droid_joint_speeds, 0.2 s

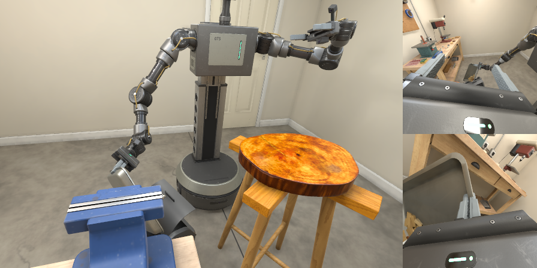R joints 12 41 -49 53 53 -2 -159, 568 -607 717, 93 -38 0, -26 -64 72, 3. L joints 72 54 -39 108 -42 36 -112, 514 169 1259, 9 -99 -7, -94 -6 -34, 110. Torso joints 701. Camera 1298 -463 1264, -85 25 -47, 25 97 5

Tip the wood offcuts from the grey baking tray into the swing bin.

[-0.05, -0.22, -0.11, -0.22, 0.52, 0.42, -0.24, 1.00, 0.00, 0.00, 0.00, 0.00, 0.00, 0.00, 0.00, 0.00, 0.000]
